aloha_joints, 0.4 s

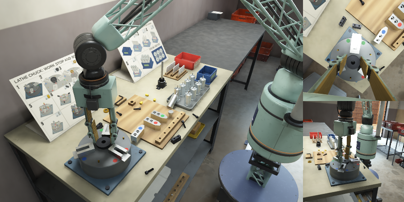R joints -54 48 78 0 54 114, 568 745 116, 0 0 -100, -86 -51 0, 53. Torso joints 77. Base. Camera 94 1133 701, 45 -67 -58, -83 -56 1
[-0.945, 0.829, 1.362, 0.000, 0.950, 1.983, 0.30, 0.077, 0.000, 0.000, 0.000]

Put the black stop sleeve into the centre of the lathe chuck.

[-0.947, 0.836, 1.365, -0.002, 0.940, 1.985, 0.24, 0.077, 0.000, 0.000, 0.000]
